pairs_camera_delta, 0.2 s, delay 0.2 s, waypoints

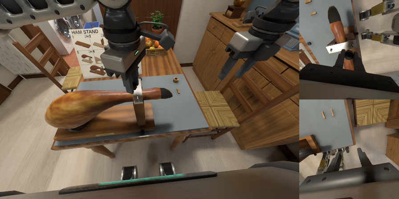R 271 -83 340, 0 60 80, 99 -9 7, 50. L -51 -42 306, -1 60 80, -34 75 -57, 25. Base. Head -5 53. Camera 1265, 0 -60 -80

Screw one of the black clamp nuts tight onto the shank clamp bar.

R: position x=-1 y=-1 z=+0 rotation rx=+0.2 ry=-0.1 rz=+0.1 | L: position x=+13 y=+16 z=+2 rotation rx=+0.0 ry=+1.8 rz=+2.4 grip=-25 | base forward=+0 left=+0 turn_left=+0.0
